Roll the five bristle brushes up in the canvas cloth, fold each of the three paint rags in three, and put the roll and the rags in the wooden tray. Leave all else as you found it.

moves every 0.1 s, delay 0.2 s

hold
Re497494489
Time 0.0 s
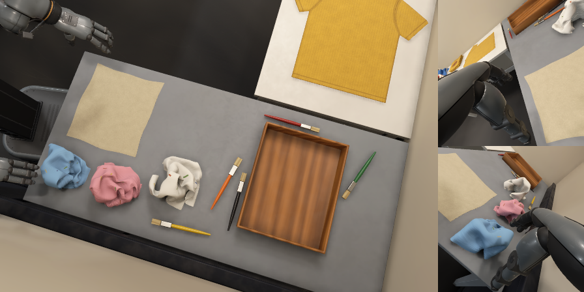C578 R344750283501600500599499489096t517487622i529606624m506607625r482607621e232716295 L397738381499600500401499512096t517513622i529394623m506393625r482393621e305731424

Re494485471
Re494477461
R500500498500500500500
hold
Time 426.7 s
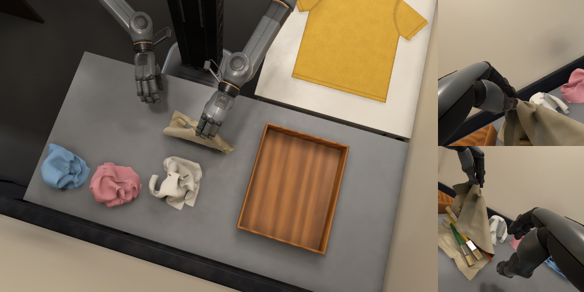C578 R450757349521579442491443419058t517510623i527584625m506584624r484583621e378712455 L489739311463577448522561576000t516460625i524446626m506448627r487453621e559705427

hold
hold
hold
hold
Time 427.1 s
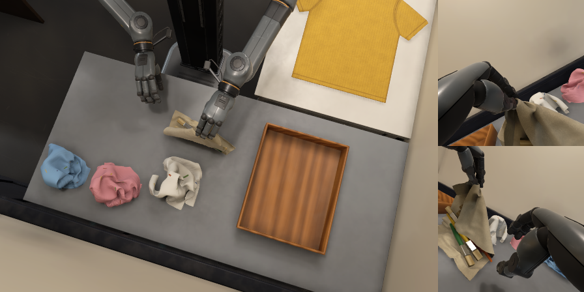C578 R450757349521579442491443419058t517510623i527584625m506584624r484583621e378712455 L489739311463577448522561576000t516460625i524446626m506448627r487453621e559705427

hold
hold
hold
hold
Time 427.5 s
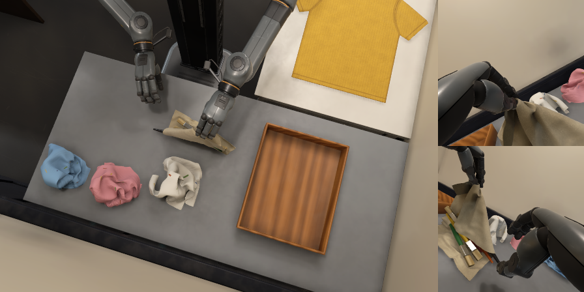C578 R450757349521579442491443419058t517510623i527584625m506584624r484583621e378712455 L489739311463577448522561576000t516460625i524446626m506448627r487453621e559705427

hold
hold
hold
hold
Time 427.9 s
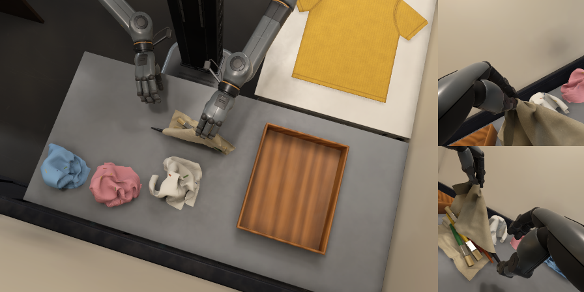C578 R450757349521579442491443419058t517510623i527584625m506584624r484583621e378712455 L489739311463577448522561576000t516460625i524446626m506448627r487453621e559705427

Re495499495
Re485497482
Re479495473
R499500499e478493469
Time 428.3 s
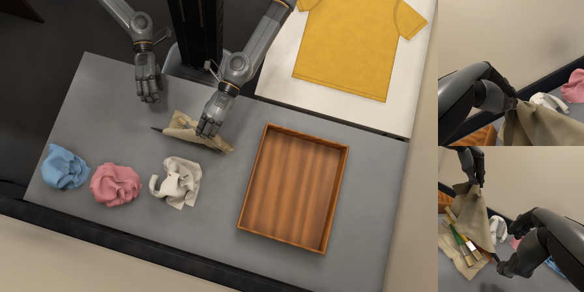C578 R450757349521579442491443419058t517510623i527584625m506584624r484583621e377712454 L489739311463577448522561576000t516460625i524446626m506448627r487453621e559705427

Re480492467
Re482491466
R500499500e485490466
Re487489466
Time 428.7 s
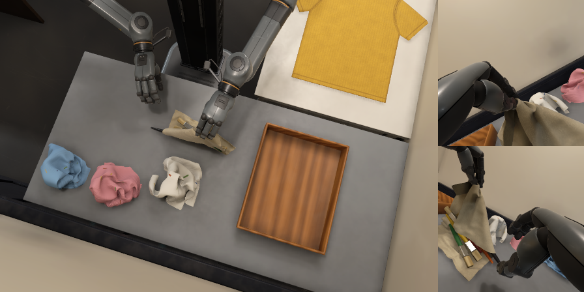C578 R450758349522579442491443419058t517510623i527584625m506584624r484583621e368709441 L489739311463577448522561576000t516460625i524446626m506448627r487453621e559704427

R500500499500500501500t500503500i500497500m500497500r500498500e491490468
R502501498500499503500t500505500m500499500e498496479
R507500496500498506500t500512500i500494500m500497500
R513500494500497511500t500504500i500498500m500499500
